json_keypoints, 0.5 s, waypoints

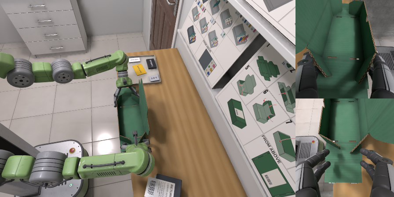R 617 -144 55, 0 54 -84, 100 0 0, 76, tips 18 -46 147, 18 47 146, -18 50 146, -18 -47 146. L 615 141 26, 1 -71 -70, -100 -1 -1, 126, tips 19 70 149, 18 -83 143, -18 -68 146, -18 62 146. Base. Camera 585 -443 862, 15 57 -81, 98 -20 4
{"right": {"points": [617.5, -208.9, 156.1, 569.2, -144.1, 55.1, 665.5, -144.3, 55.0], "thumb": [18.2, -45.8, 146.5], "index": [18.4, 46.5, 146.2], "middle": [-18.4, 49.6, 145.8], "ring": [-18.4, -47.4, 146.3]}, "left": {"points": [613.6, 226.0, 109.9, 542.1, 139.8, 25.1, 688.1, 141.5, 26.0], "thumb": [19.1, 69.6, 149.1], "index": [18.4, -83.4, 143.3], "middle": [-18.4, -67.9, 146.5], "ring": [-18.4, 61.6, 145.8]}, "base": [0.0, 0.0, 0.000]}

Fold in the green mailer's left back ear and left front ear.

{"right": {"points": [618.4, -204.8, 128.2, 570.2, -139.6, 27.5, 666.6, -139.9, 27.3], "index": [18.4, 46.6, 146.1], "middle": [-18.4, 46.7, 146.7], "ring": [-18.4, -45.7, 146.8]}, "left": {"points": [613.1, 224.3, 102.9, 543.4, 138.1, 18.3, 685.4, 140.3, 18.2], "thumb": [19.6, 59.8, 152.3], "index": [19.4, -78.5, 146.0], "middle": [-18.4, -62.9, 147.7], "ring": [-18.4, 59.3, 146.6]}, "base": [0.1, -0.1, 0.000]}
